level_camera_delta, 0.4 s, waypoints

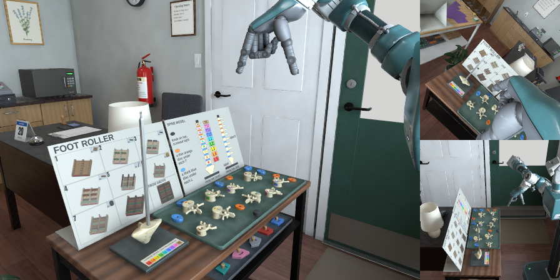R 116 25 642, 0 100 0, -88 0 47, 72, tips 15 -12 123, 16 105 124, 6 44 74, -10 40 66, -22 39 60. Base. Camera 522, 0 27 96, 100 1 0

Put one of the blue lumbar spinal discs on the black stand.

R500500501500500500499t500500500i500500500m500500501r500500500l501500500 B577595451
